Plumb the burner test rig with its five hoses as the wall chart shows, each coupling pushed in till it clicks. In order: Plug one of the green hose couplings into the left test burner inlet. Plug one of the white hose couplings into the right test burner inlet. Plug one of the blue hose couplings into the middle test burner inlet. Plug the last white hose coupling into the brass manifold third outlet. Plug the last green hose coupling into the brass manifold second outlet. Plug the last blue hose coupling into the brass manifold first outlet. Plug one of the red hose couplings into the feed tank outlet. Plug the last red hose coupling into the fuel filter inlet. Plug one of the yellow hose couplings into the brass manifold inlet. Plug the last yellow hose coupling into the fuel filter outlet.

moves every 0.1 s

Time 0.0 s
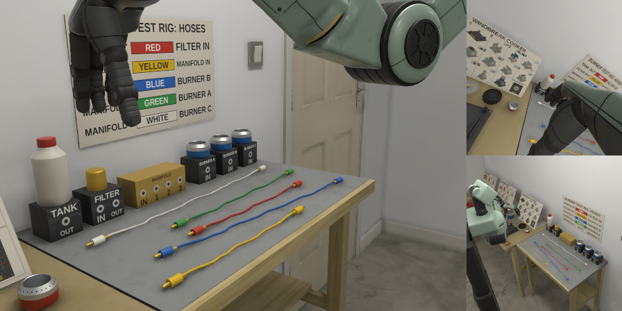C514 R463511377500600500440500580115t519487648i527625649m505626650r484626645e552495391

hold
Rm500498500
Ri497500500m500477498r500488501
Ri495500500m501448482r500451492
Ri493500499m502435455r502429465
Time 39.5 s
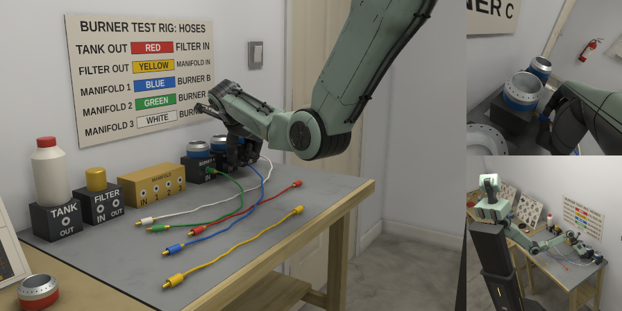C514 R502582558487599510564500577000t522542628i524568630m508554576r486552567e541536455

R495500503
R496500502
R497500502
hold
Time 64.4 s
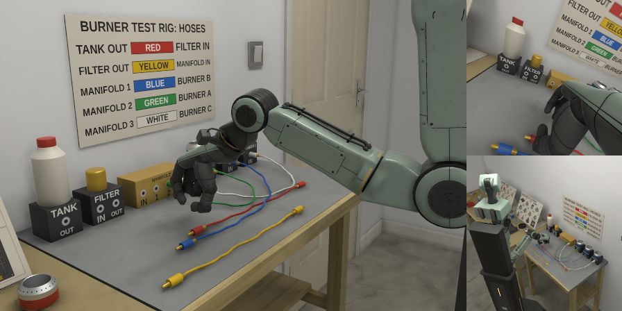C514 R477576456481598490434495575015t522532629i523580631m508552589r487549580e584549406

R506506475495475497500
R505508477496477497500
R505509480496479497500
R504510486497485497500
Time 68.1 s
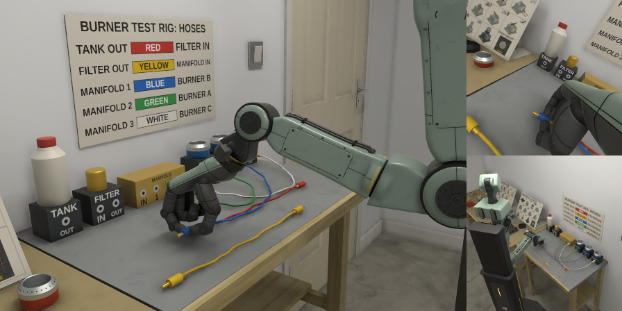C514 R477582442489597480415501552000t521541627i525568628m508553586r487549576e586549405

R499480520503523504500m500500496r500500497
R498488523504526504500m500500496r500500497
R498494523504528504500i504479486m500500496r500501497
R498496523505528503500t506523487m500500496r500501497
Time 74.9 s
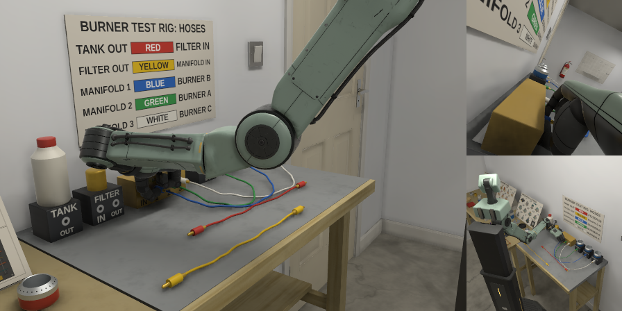C514 R455582501506591541566466567000t519542627i525568630m508554576r487551567e515532430

R499499500t501500500i500499500
R500500499t500499500i500501500
R500499499
R503493494t500500499i500500499
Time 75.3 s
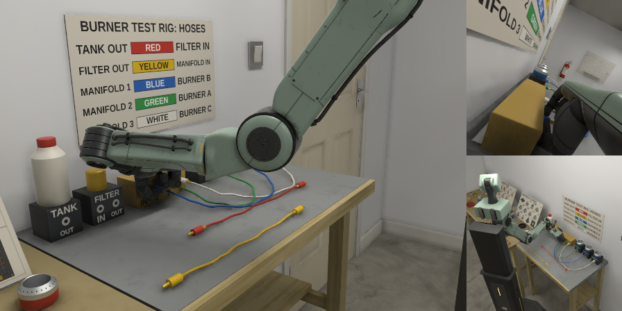C514 R455582501506591541566466567003t519540627i524570630m508554576r487551567e516533429

R507486487t500499499i500500499
R511485483499495500500t500495499i499504499m500500501r500500501
R513486482498490501500t502492501i499509500m500499506r500498506
R515487481498488501500t503494502i499508501m500500507
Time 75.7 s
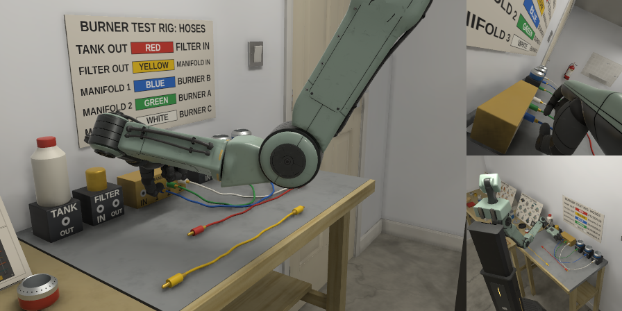C514 R459575493501592539559468574011t520535627i524576629m508554579r487550571e525539425

R515490482497485501500t503498502i499505501m500500507r500499506
R514495483497480501500t502500501m500500507r500499507
R515498483496477501500i500501500m500499506r500499506
R516500482495475500500
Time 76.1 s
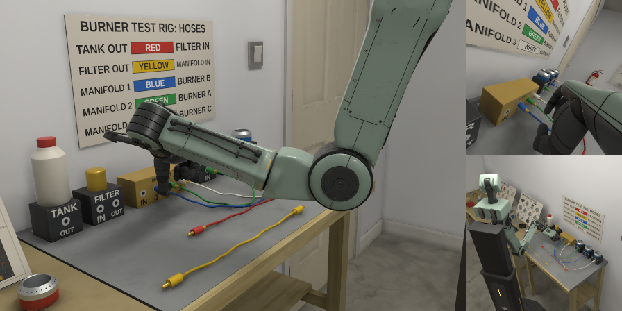C514 R465573485488594531533474591013t522534628i523579630m508553588r487548578e544547419

R517501482495473500500m500499502r500500502
R516501483495472500500
R516502483495472500500
R515503483494472499500
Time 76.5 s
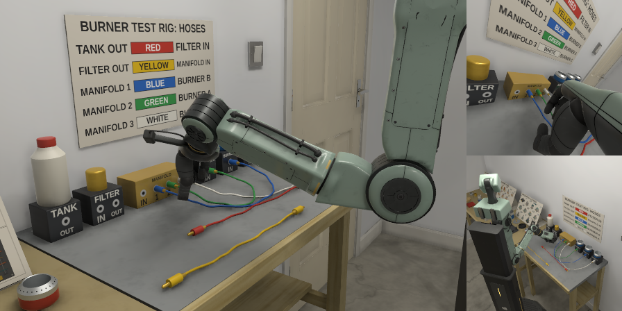C514 R472574476479596516491482598013t522534628i523579630m508552589r487548580e567550413

R515504482494472498500
R515504482495472498500
R515505483496472497500
R515507483496472496500
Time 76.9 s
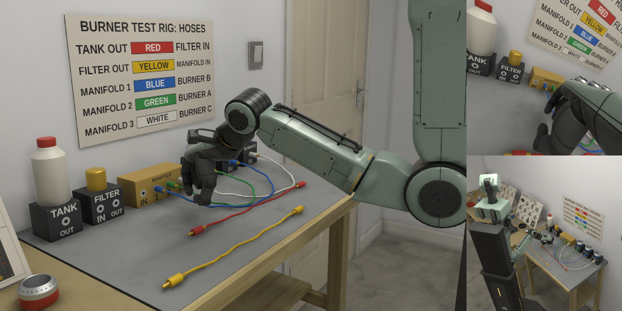C514 R479576468481598500450490586013t522534628i523579630m508552589r487548580e581550407

R514508483496473496500
R513509484496475496500
R510510487497479497500
R507511492498486498500
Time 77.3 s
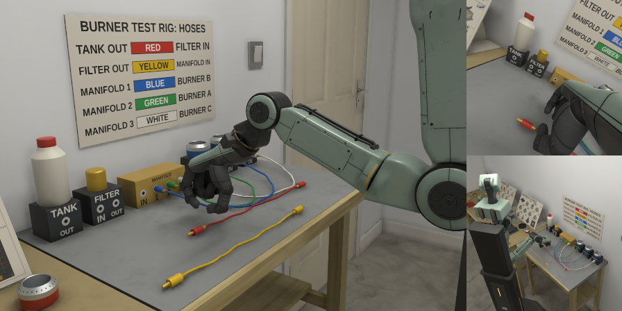C514 R484580461487599490423497564013t522534628i523579630m508552589r487548580e584549403

R504510496499493499500
R502506498499498499500
hold
hold
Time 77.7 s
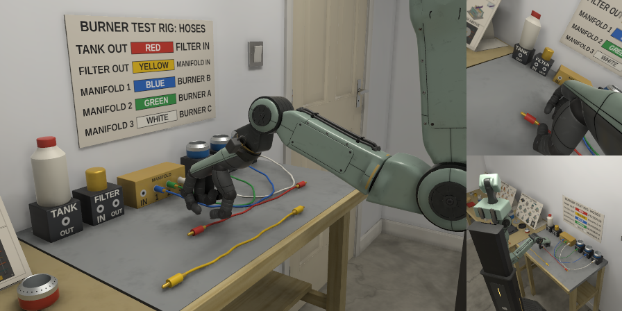C514 R485582460489599489421498561013t522534628i523579630m508552589r487548580e584549402

R496501497500498500500t500499500i500501500
R493503493500495500500
R492508490500494500500
R492514490500495500500
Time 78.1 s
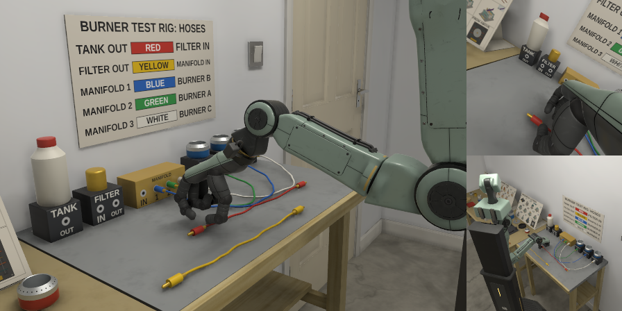C514 R482585457490599488417498555014t522533628i523580630m508552589r487548580e584549403

R495515494500497500500
R499511498
R500507500
R500504500500500500500
